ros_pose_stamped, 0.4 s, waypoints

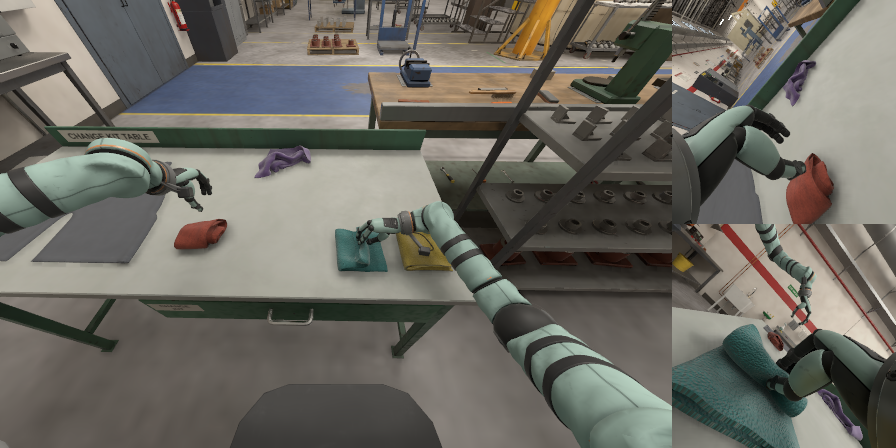R 518 -69 244, -1 61 -79, 0 79 61, 4, tips 14 23 104, 18 38 104, 3 40 107. L 546 327 376, 9 0 -100, -100 0 -9, 39, tips 13 -13 105, 18 -66 105, 3 -65 105. Base. Head 0 42. Camera 141 1 752, 65 0 -76, 0 -100 0
right_pose: {position: {x: 0.5182, y: -0.0688, z: 0.2437}, orientation: {x: 0.003, y: -0.946, z: -0.323, w: 0.002}}
right_gripper: {position: 0.0036}
right_thumb: {thumb_x: 0.0135, thumb_y: 0.0229, thumb_z: 0.1038}
right_index: {index_x: 0.0179, index_y: 0.0385, index_z: 0.1043}
right_middle: {middle_x: 0.0033, middle_y: 0.0397, middle_z: 0.1065}
left_pose: {position: {x: 0.5461, y: 0.3275, z: 0.3763}, orientation: {x: -0.706, y: 0.707, z: -0.032, w: 0.031}}
left_gripper: {position: 0.0394}
left_thumb: {thumb_x: 0.0129, thumb_y: -0.0134, thumb_z: 0.1047}
left_index: {index_x: 0.0175, index_y: -0.0656, index_z: 0.1052}
left_middle: {middle_x: 0.0032, middle_y: -0.0653, middle_z: 0.1051}
base: {forward: 0.0000, left: 0.0000, turn_left: 0.000}
head: {pan: 0.001, tilt: 0.731}

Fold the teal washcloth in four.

right_pose: {position: {x: 0.5152, y: -0.0783, z: 0.2426}, orientation: {x: 0.003, y: -0.946, z: -0.324, w: 0.002}}
right_gripper: {position: 0.0000}
right_thumb: {thumb_x: 0.0181, thumb_y: 0.0609, thumb_z: 0.0840}
right_index: {index_x: 0.0131, index_y: 0.0141, index_z: 0.0883}
right_middle: {middle_x: 0.0052, middle_y: 0.0252, middle_z: 0.0967}
left_pose: {position: {x: 0.5461, y: 0.3276, z: 0.3763}, orientation: {x: -0.706, y: 0.707, z: -0.031, w: 0.031}}
left_gripper: {position: 0.0397}
left_thumb: {thumb_x: 0.0130, thumb_y: -0.0131, thumb_z: 0.1048}
left_index: {index_x: 0.0175, index_y: -0.0650, index_z: 0.1054}
left_middle: {middle_x: 0.0032, middle_y: -0.0650, middle_z: 0.1053}
head: {pan: -0.002, tilt: 0.731}
